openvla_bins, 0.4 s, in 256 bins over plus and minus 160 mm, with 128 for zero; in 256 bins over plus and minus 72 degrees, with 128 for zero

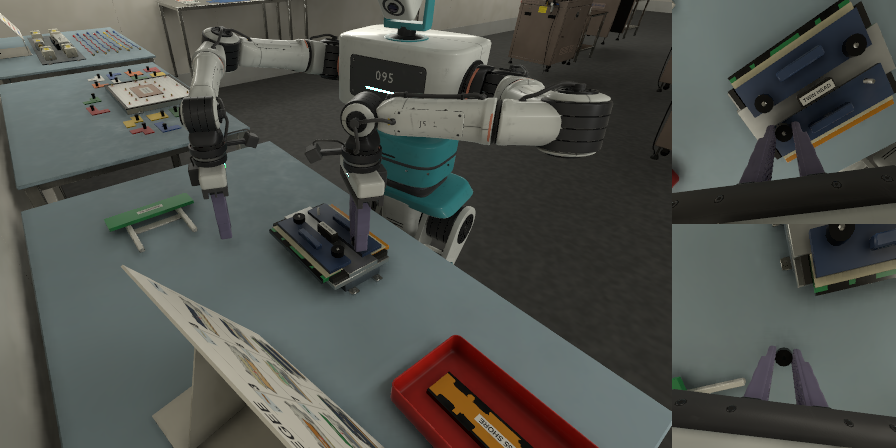R -244 10 861, 0 81 59, 27 57 -78, 25. L 45 31 788, 0 81 59, -23 -57 79, 26. Base. Camera 1404, 0 -81 -59

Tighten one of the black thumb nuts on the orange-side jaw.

128 128 128 128 128 128 31 128 128 128 128 129 128 75 128 128 128
